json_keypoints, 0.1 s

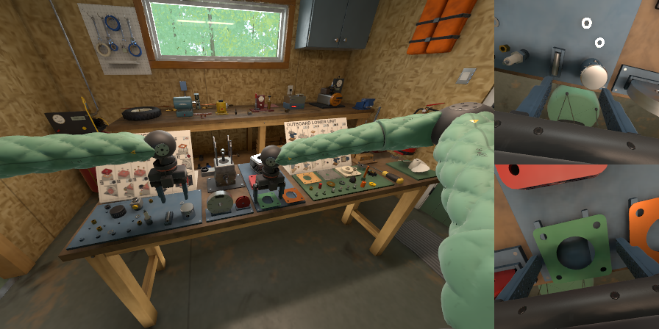R 664 -261 18, 0 0 -100, 0 -100 0, 107. L 664 110 108, 0 1 -100, -1 -100 -1, 68. Base. Camera 149 -25 517, 83 -23 -50, -26 -97 0
{"right": {"points": [664.1, -261.6, 137.9, 664.5, -197.9, 18.0, 664.0, -324.9, 17.8]}, "left": {"points": [663.9, 109.6, 228.3, 663.3, 66.6, 108.0, 664.1, 154.1, 108.6]}, "base": [0.0, 0.0, 0.000]}

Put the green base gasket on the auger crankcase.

{"right": {"points": [664.5, -261.1, 138.2, 664.8, -207.5, 18.3, 664.4, -314.5, 18.2]}, "left": {"points": [664.1, 109.7, 228.1, 663.5, 66.6, 107.9, 664.2, 154.2, 108.4]}, "base": [0.0, -0.1, 0.000]}
